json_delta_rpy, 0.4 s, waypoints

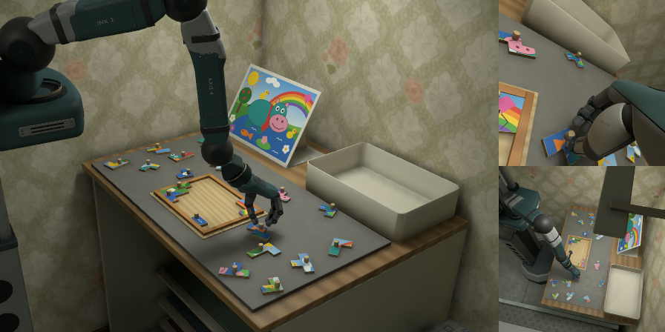R 530 -194 49, 0 0 -100, 91 -41 0, 17, tips 15 31 124, 21 63 125, 4 62 125. Camera -152 -1271 850, 46 77 -45, 86 -50 2

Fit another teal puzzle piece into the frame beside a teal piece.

{"arm": {"position": {"x": -0.3, "y": 0.4, "z": -11.7}, "grip": 0.03, "thumb": {"thumb_x": 0.1, "thumb_y": 6.2, "thumb_z": 0.0}, "index": {"index_x": 0.0, "index_y": -9.1, "index_z": 0.1}, "middle": {"middle_x": 0.0, "middle_y": -8.2, "middle_z": 0.1}}}
